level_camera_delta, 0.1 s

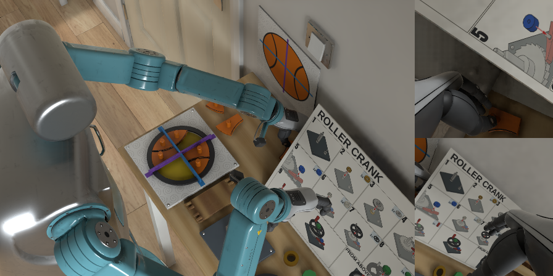R 126 1341 610, 0 100 0, 93 0 38, 96, tips 15 -12 123, 21 106 124, 4 106 125. L 153 1529 906, 0 100 0, -99 0 -15, 14, tips 16 -33 124, 21 -62 126, 4 -62 125. Camera 1576, -4 86 52, 100 4 0

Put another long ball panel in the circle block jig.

L499505501500500500501t500500500i500501500m500499500
